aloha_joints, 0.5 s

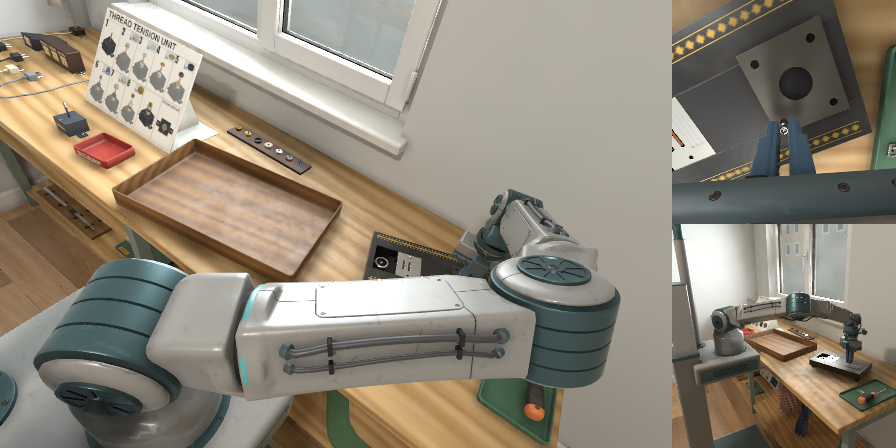R joints 60 75 64 79 -69 69 -169, 609 -269 82, 0 0 -100, 2 -100 0, 7. Torso joints 533. Base. Camera 3 -196 662, 66 29 -69, 55 -81 18
[1.042, 1.305, 1.126, 1.379, -1.201, 1.204, -2.951, 0.07, 0.533, 0.000, 0.000, 0.000]

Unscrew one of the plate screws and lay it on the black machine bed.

[1.038, 1.316, 1.115, 1.375, -1.207, 1.192, -2.951, 0.00, 0.534, 0.000, 0.000, 0.000]
